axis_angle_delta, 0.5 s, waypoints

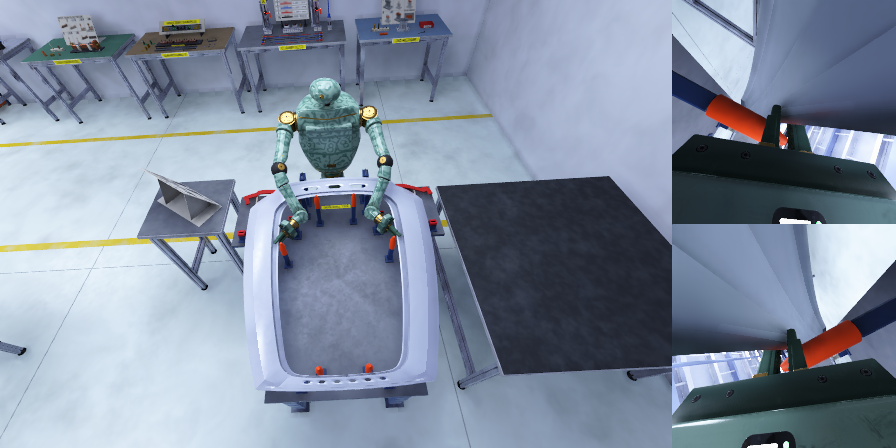R 721 -324 218, 77 -63 -10, 11 30 -95, 11. L 729 333 218, 81 59 -8, -12 30 95, 11. Base. Camera 1569 7 1481, -60 0 -80, 5 100 -4

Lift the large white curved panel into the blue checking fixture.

right position: 0.3 -0.5 -1.4; rotation: -0.20 -0.93 0.31 3.2; gripper: 0.0
left position: 0.1 0.4 -1.4; rotation: 0.17 -0.93 -0.33 2.9; gripper: 0.0
base: 0.0 0.0 0.0
